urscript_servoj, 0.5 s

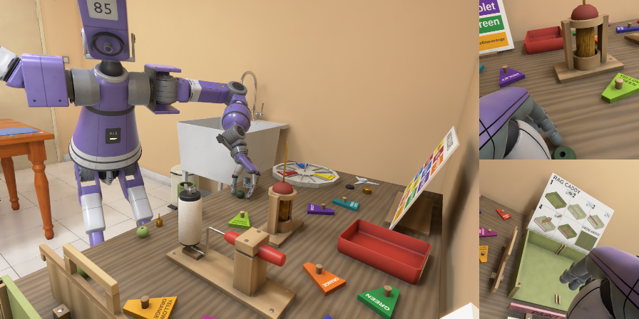R joints 27 123 29 106 109 -67 31, 486 -317 1144, 0 0 -100, 100 0 0, 96, tips 15 -12 123, 21 106 124, 4 106 125, -13 107 122. L joints 115 93 -116 126 26 -33 101, 443 324 777, 17 -39 -91, -92 -40 0, 26, tips 15 -18 124, 15 -75 125, 6 -44 74, -10 -40 66. Torso joints 334. Base. Camera 1154 -179 1144, -79 54 -27, 55 83 5
servoj([0.4794, 2.1384, 0.4990, 1.8489, 1.9051, -1.1699, 0.5471]) # right
rq_move(0) # right
set_thumb([0.015, -0.012, 0.123]) # right
set_index([0.021, 0.106, 0.124]) # right
set_middle([0.004, 0.106, 0.125]) # right
set_ring([-0.013, 0.107, 0.122]) # right
servoj([2.0139, 1.6155, -2.0179, 2.2001, 0.4506, -0.5696, 1.7680]) # left
rq_move(186) # left
set_thumb([0.015, -0.018, 0.124]) # left
set_index([0.015, -0.075, 0.125]) # left
set_middle([0.006, -0.044, 0.074]) # left
set_ring([-0.010, -0.040, 0.066]) # left
set_torso([0.334])
set_base([0.000, 0.000, 0.0000])

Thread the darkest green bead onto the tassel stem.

servoj([2.0141, 1.6160, -2.0173, 2.2004, 0.4522, -0.5700, 1.7661]) # left
rq_move(219) # left
set_thumb([0.015, -0.027, 0.124]) # left
set_index([0.015, -0.066, 0.125]) # left
set_middle([0.006, -0.044, 0.075]) # left
